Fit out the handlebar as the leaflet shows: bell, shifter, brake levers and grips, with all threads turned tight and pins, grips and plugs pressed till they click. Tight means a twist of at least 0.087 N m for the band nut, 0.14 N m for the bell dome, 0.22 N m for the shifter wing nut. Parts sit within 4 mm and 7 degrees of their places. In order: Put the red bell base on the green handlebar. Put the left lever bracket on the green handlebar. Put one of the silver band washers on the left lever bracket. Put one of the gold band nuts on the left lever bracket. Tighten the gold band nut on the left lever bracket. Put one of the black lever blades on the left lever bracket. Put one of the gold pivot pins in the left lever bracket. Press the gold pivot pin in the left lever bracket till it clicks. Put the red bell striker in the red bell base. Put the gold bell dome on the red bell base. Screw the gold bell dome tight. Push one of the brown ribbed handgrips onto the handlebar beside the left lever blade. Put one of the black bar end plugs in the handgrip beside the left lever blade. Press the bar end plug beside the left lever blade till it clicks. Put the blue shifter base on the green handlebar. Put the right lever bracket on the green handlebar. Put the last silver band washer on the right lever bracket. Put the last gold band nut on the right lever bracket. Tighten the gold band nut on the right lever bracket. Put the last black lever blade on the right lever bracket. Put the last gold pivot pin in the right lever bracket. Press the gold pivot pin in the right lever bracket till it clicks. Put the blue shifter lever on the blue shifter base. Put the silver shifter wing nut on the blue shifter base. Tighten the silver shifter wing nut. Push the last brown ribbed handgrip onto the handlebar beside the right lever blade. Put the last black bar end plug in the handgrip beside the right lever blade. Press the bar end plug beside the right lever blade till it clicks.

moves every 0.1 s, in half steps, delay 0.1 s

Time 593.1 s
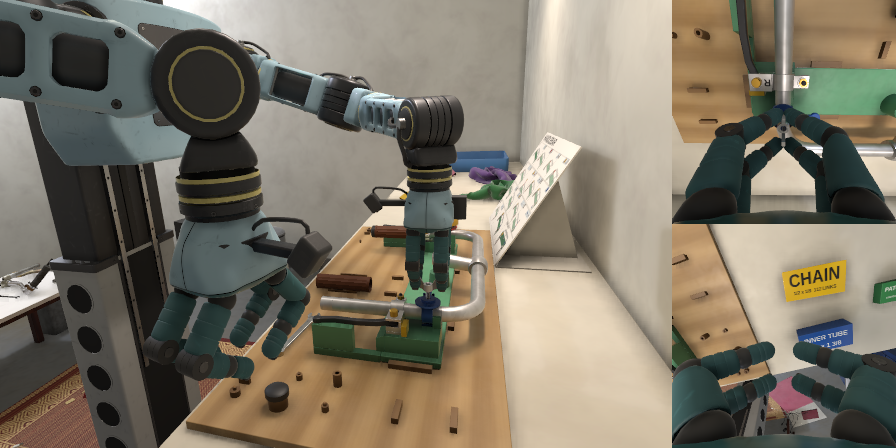C515 R478548325500600500445500417015t519485609i519516609m481515609r481485609e405475314 L530559389500600500532500595000t518507631i519492631m481492630r481507631e505497464

L497506506
L497504506
hold
hold
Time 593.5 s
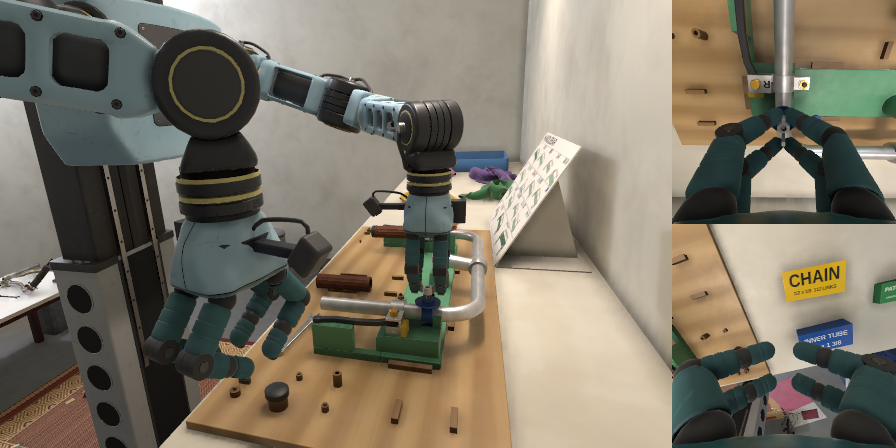C515 R478548325500600500445500417015t519485609i519516609m481515609r481485609e405475314 L530560389500600500532500595000t518507631i519492631m481492630r481507631e505497464

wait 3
L497498506
hold
L494498505
hold
hold
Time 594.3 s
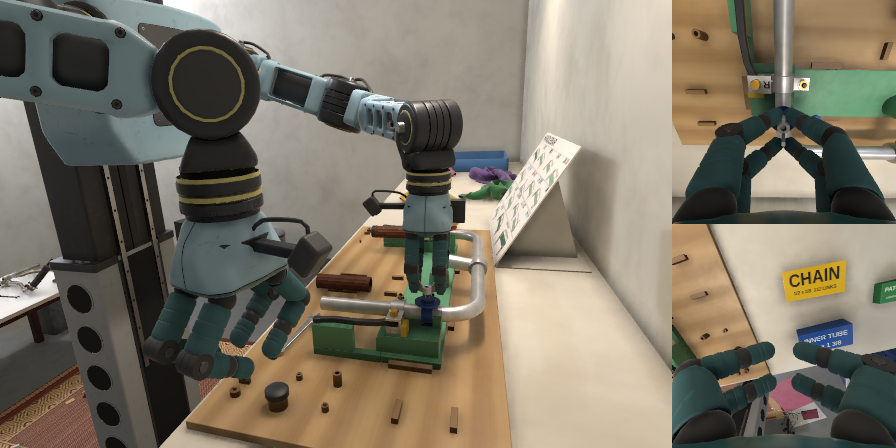C515 R478548325500600500445500417015t519485609i519516609m481515609r481485609e405475314 L529560390500600500532500595000t518507631i519492631m481492630r481507631e505497464

hold
L498500504
hold
hold
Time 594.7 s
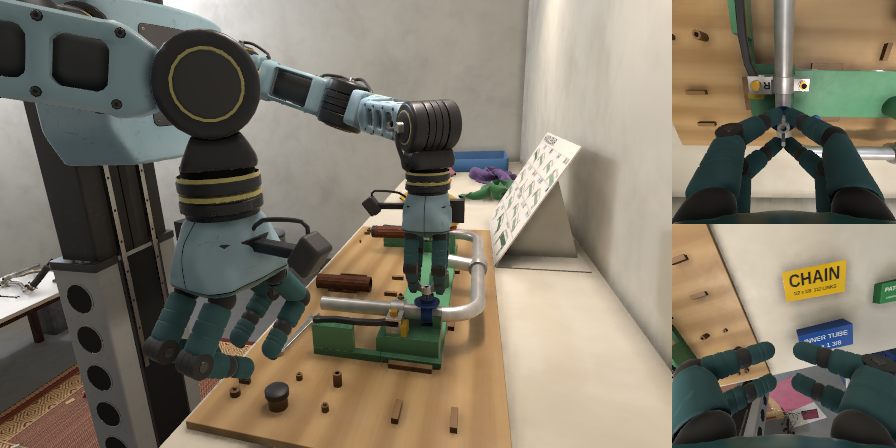C515 R478548325500600500445500417015t519485609i519516609m481515609r481485609e405475314 L529560390500600500532500595000t518507631i519492631m481492630r481507631e505497464

L497502506
L497504506
L497506506
L497508506
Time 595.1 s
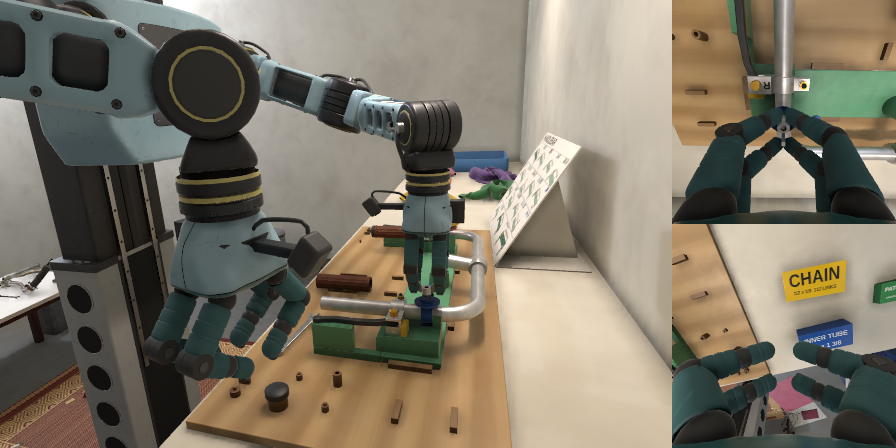C515 R478548325500600500445500417015t519485609i519516609m481515609r481485609e405475314 L529560390500600500532500595000t518507631i519492631m481492630r481507631e505497464

hold
hold
L498504504
hold
Lt500488494i500519490m500518491r500482491
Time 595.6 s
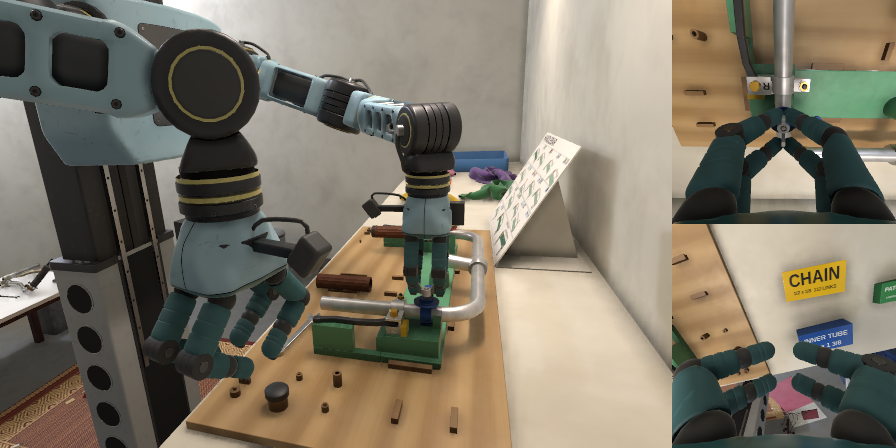C515 R478548325500600500445500417015t519485609i519516609m481515609r481485609e405475314 L529561390500600500532500595000t518507631i519492631m481492630r481507631e505497464

Lt500486493i500521488m500520489r500480489
Lt500485492i500523486m500522487r500478487
hold
L497502506500512500500t500486493i500522487m500521488r500479488
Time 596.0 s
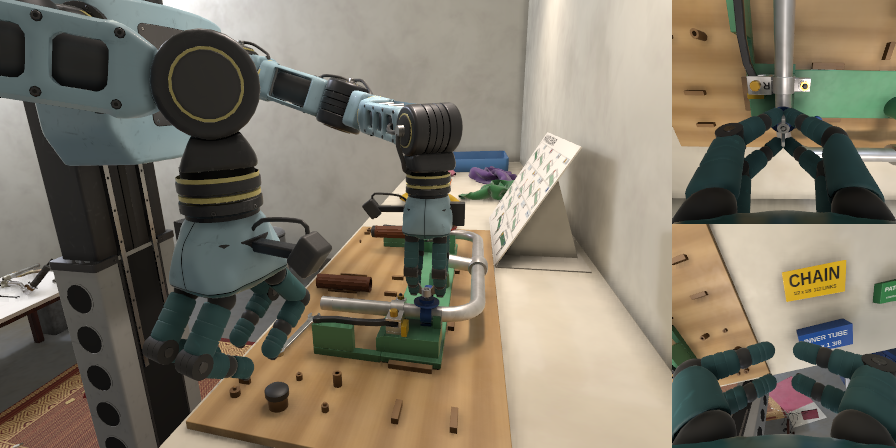C515 R478548325500600500445500417015t519485609i519516609m481515609r481485609e405475314 L529561389500600500532500595000t518506631i519492631m481492630r481506631e505497464

L497502506500534500500t500487493i500522488m500520489r500480489
L497502506500566500500
L498502504500602500500t500488494i500521489m500519490r500481490
L498502504500626500500i500520489
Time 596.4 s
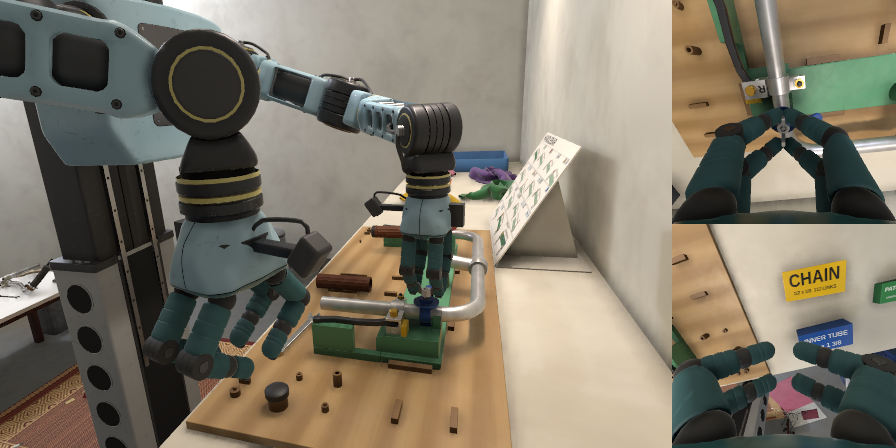C515 R478548325500600500445500417015t519485609i519516609m481515609r481485609e405475314 L529561389500600500551500586000t519506631i519492631m481492630r481506631e505497464

L498504504500642500500r500482490
L498504504500646500500m500518491
L498504504500648500500
L497504506500648500500
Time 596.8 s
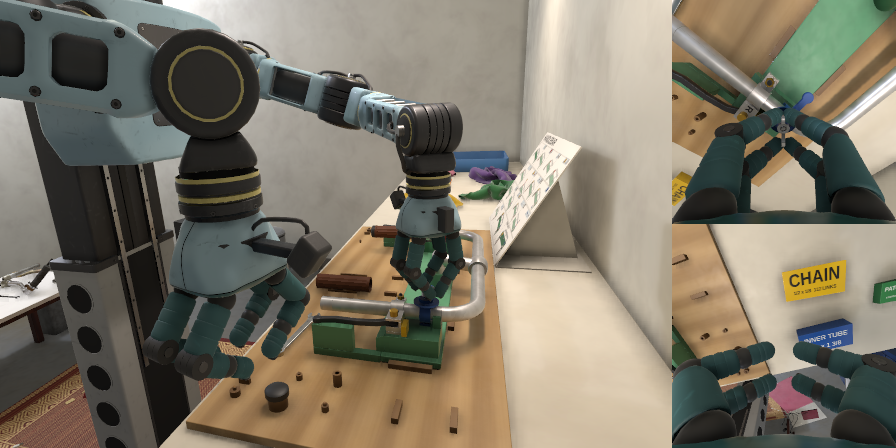C515 R478548325500600500445500417015t519485609i519516609m481515609r481485609e405475314 L529561389500600501596500527000t519506631i519492631m481492630r481506631e505496463

L497504506500650500500
L498504507500650500500
L498504507499650501500
L498504507499650499500
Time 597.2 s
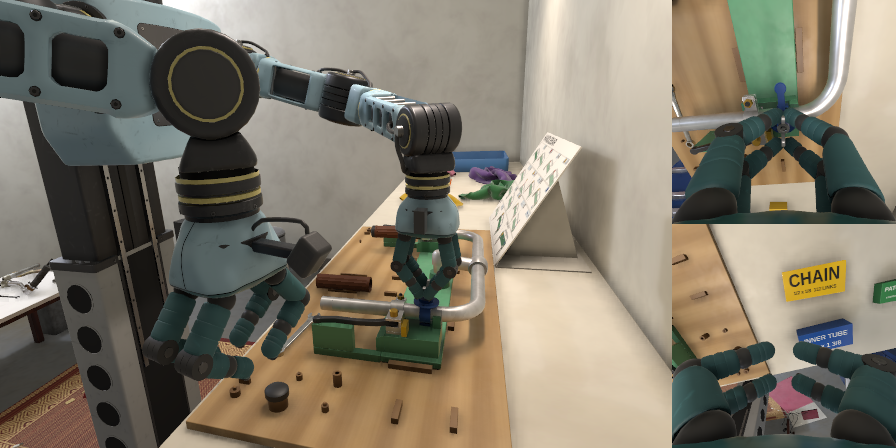C515 R478548325500600500445500417015t519485609i519516609m481515609r481485609e405475314 L529561389500600501586500448000t519506631i519492631m481492630r481506631e506494463

L498504507499648499500
L500504506499648499500
L500504506500648500500
L500504506500650500500
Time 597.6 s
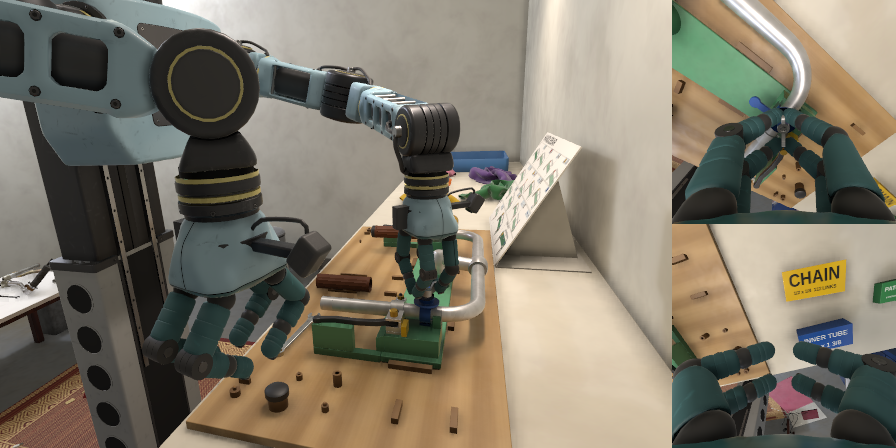C515 R478548325500600500445500417015t519485609i519516609m481515609r481485609e405475314 L529561389500600500521500402000t519506631i519492631m481492630r481506631e506493464

L500504506500650500500
L500504506499650499500
L500504506499650499500
L498504507497650500500
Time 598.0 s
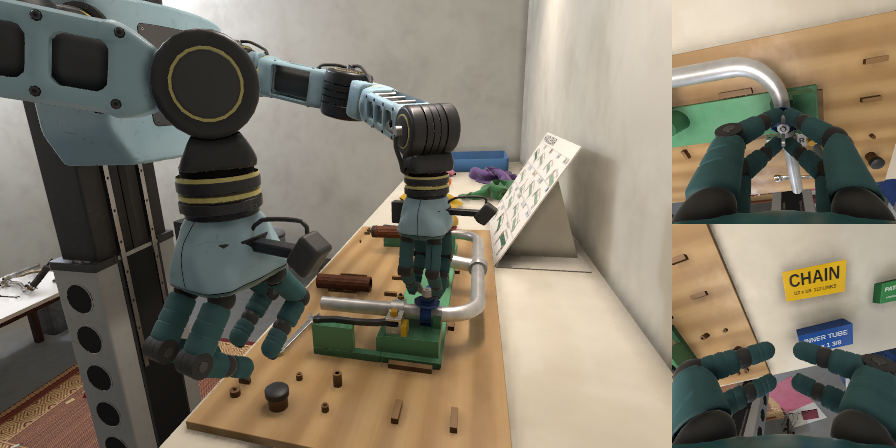C515 R478548325500600500445500417015t519485609i519516609m481515609r481485609e405475314 L529561389500600500443500418000t519506631i519492631m481492630r481507631e506492463

L498504507500650500500
L497504506500648500500
L498504504500648500500
L498504504499648501500
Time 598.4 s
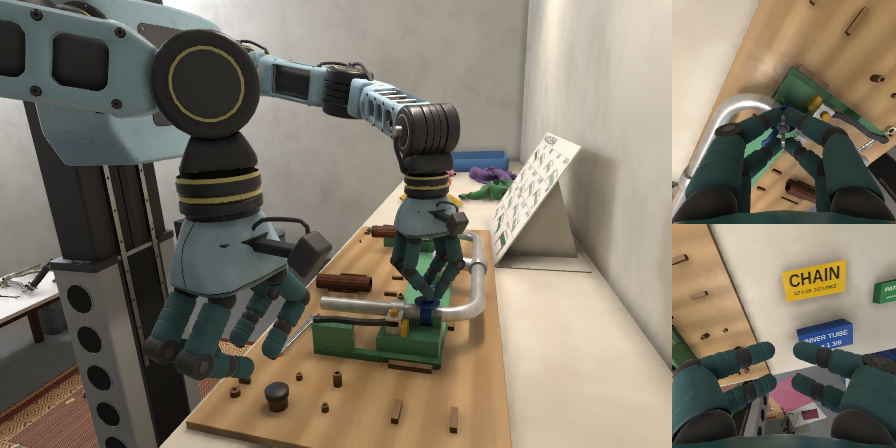C515 R478548325500600500445500417015t519485609i519516609m481515609r481485609e405475314 L529561390500600500401500485000t519506631i519492631m481492630r481506631e507491464

L498504504499650501500
L497504506500638500500
L497504506499616499500
L497504506500584500500
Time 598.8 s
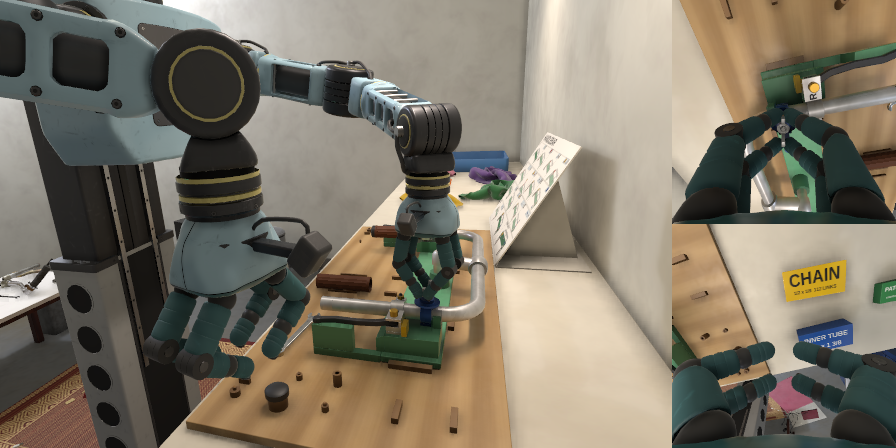C515 R478548325500600500445500417015t519485609i519516609m481515609r481485609e405475314 L529561390500600500419500559000t519506631i519492631m481492630r481506631e507490463

hold
L496504504500524500500
hold
hold
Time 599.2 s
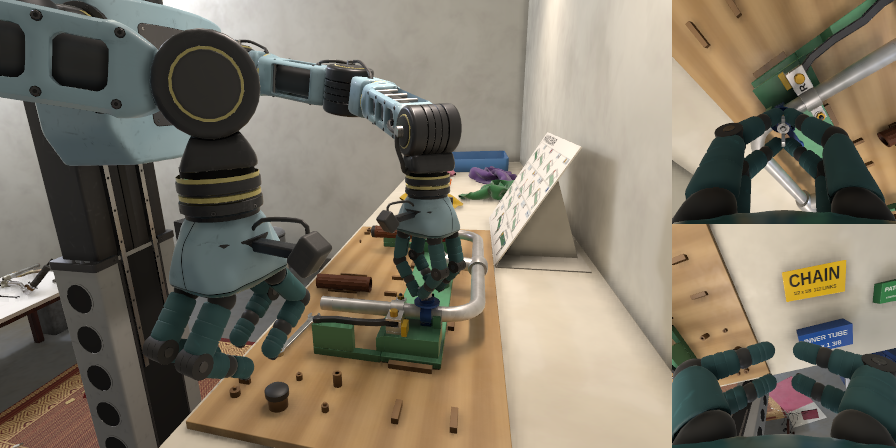C515 R478548325500600500445500417015t519485609i519516609m481515609r481485609e405475314 L529561390500600500439500579000t519506631i519492631m481492630r481506631e507490463

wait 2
L497504506500498500500t500494498i500511495m500509496r500491496
L497504506500496500500t500499500i500499500m500499500r500499500
Lt500502500i500498500m500498500r500502500
L498504504500494500500t500504500i500496500m500496500r500504500
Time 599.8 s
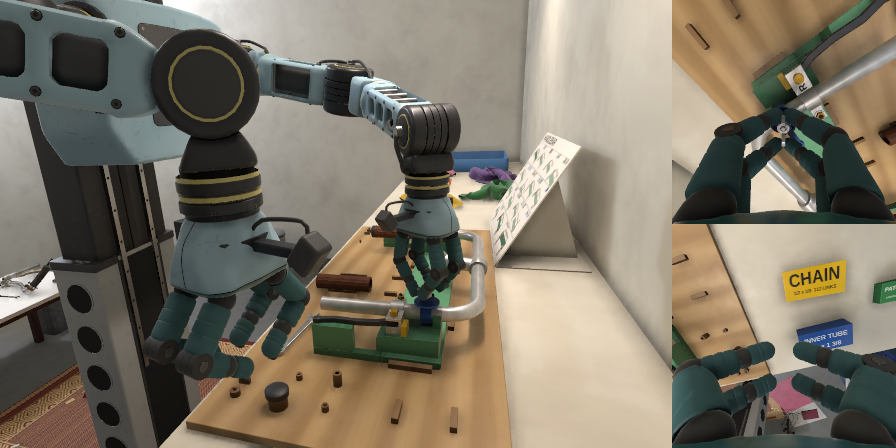C515 R478548325500600500445500417015t519485609i519516609m481515609r481485609e405475314 L529561390500600500440500580000t519507631i519491631m481491631r481507631e507490464

Lt500512500i500490500m500490500r500511500
L497502503499492501500t500515500i500487500m500486500r500514500
L496500504499476501500t500510500i500491500m500491500r500511500
L496500504500452500500i500496500r500506500
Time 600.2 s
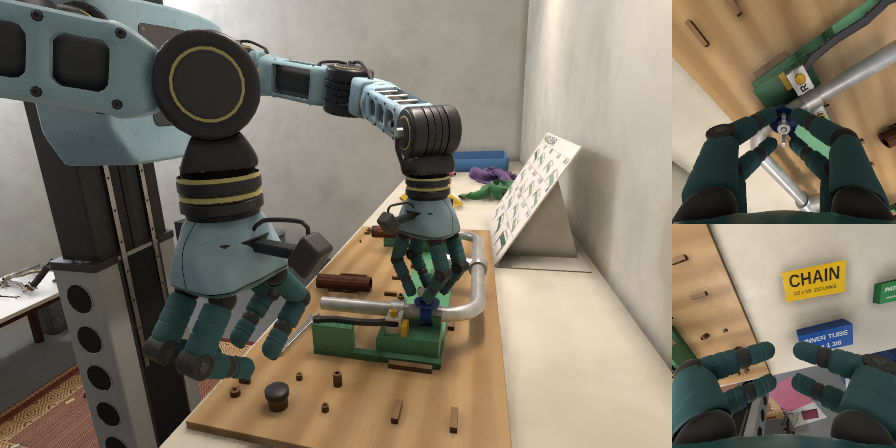C515 R478548325500600500445500417015t519485609i519516609m481515609r481485609e405475314 L529562389500600500438500578020t519518631i519482631m481482631r481516631e507490463

L497498506500418500500
L497498506500390500500
L497498506500372500500
L496500504500364500500
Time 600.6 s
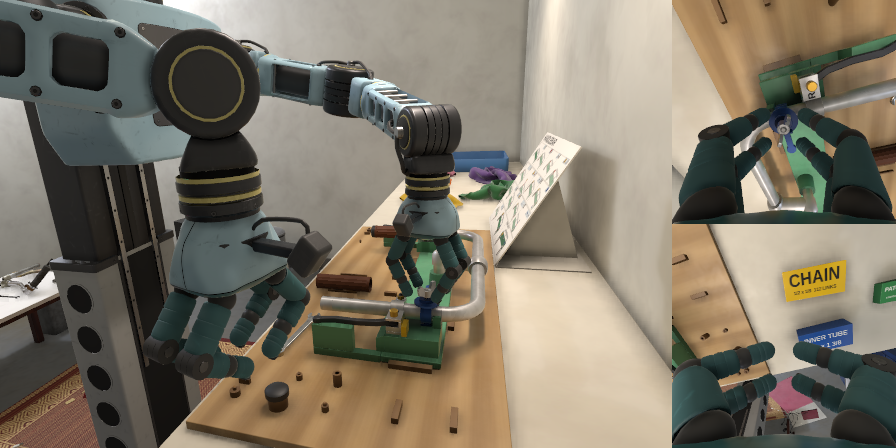C515 R478548325500600500445500417015t519485609i519516609m481515609r481485609e405475314 L529562390500600500414500550028t519522631i519478631m481478631r481522631e507490464

L497500503500360500500
L497500503501358499500e484512479
L498500504501358499500
L498500504501358499500
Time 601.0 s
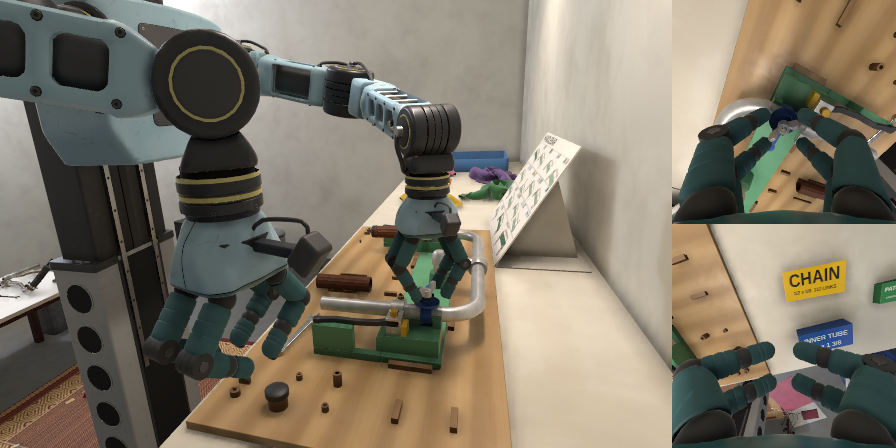C515 R478548325500600500445500417015t519485609i519516609m481515609r481485609e405475314 L529561389500600500403500478028t519522631i519478631m481478631r481522631e507491464

L497500506500358500500
L498498504500358500500
L498498504500358500500
L498500504501358499500
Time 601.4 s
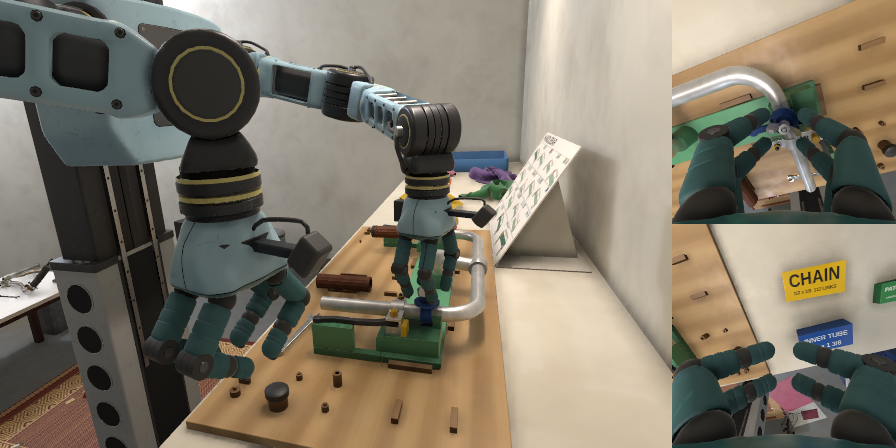C515 R478548325500600500445500417015t519485609i519516609m481515609r481485609e405475314 L529561389500600500446500416028t519522631i519478631m481478631r481522631e506492464

L498500504501358499500
L497500506501362499500
L497498506500380500500
L497500506500404500500
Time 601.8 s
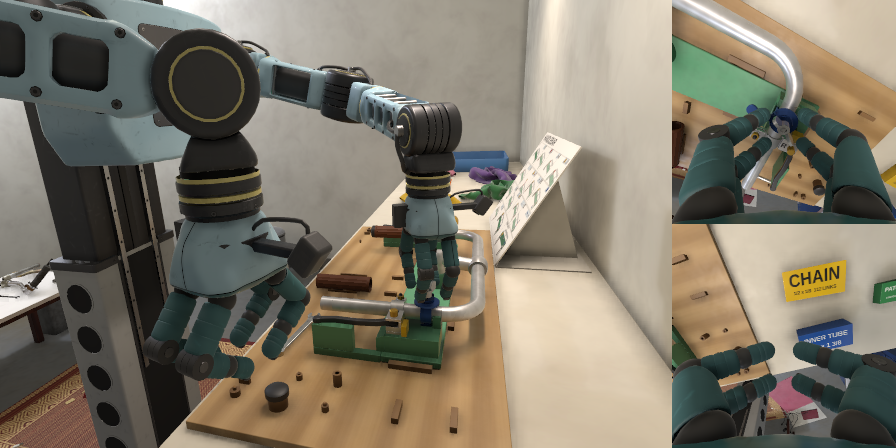C515 R478548325500600500445500417015t519485609i519516609m481515609r481485609e405475314 L529561389500600501521500402028t519522631i519478631m481478631r481522631e506493463

L497500506500438500500
hold
hold
hold
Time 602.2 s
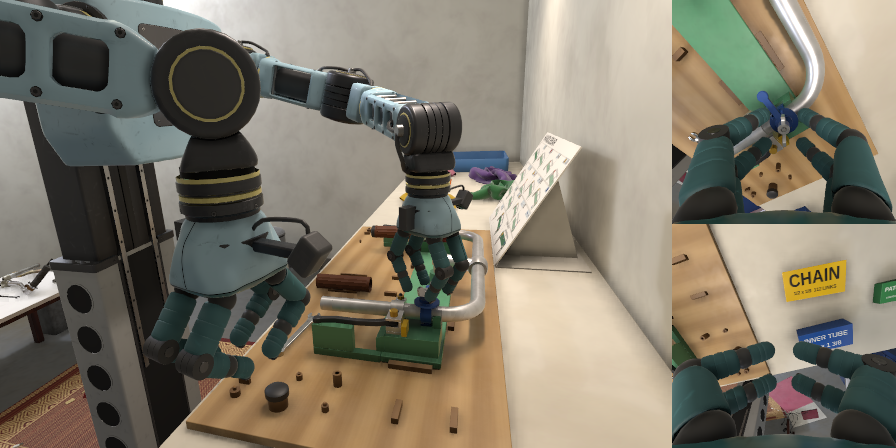C515 R478548325500600500445500417015t519485609i519516609m481515609r481485609e405475314 L529561389500600501559500419028t519522631i519478631m481478631r481522631e506493464

hold
hold
Lt500495500i500505500m500504500r500495500
L498500504
Lt500495500i500505500m500504500r500495500
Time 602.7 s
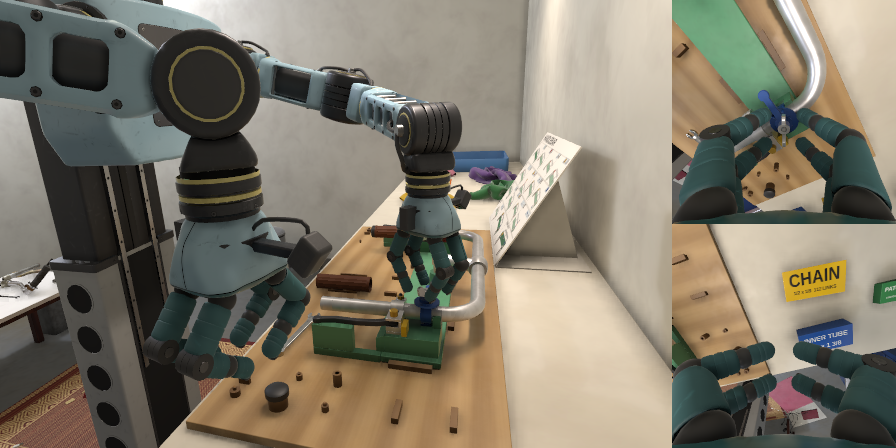C515 R478548325500600500445500417015t519485609i519516609m481515609r481485609e405475314 L529561389500600501560501420023t519519631i519480631m481480631r481520631e506493464

Lt500495500i500505500m500504500r500495500
Lt500495500i500505500m500504500r500495500
Lt500495500i500505500m500504500r500495500
Lt500495500i500505500m500504500r500495500
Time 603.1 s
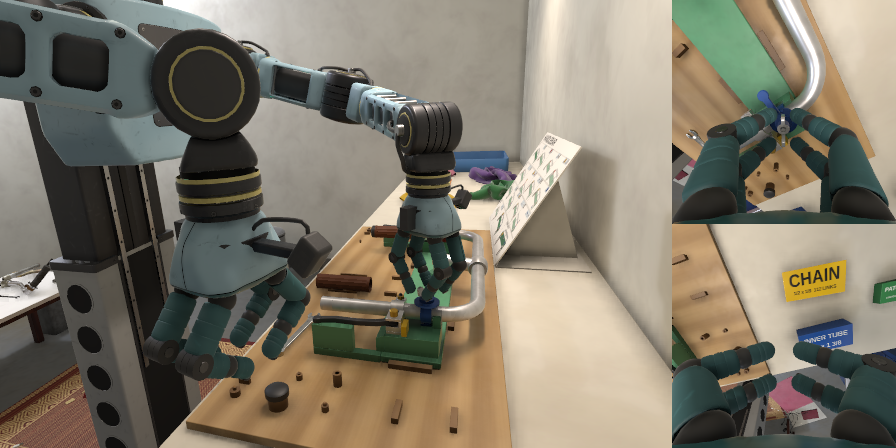C515 R478548325500600500445500417015t519485609i519516609m481515609r481485609e405475314 L529561389500600501560501420011t519513631i519486631m481484631r481514631e506493463

Lt500495500i500505500m500504500r500495500
Lt500494500i500505500m500504500r500495500
Lt500495500i500505500m500504500r500495500
Lt500500499i500501500m500504501r500495500
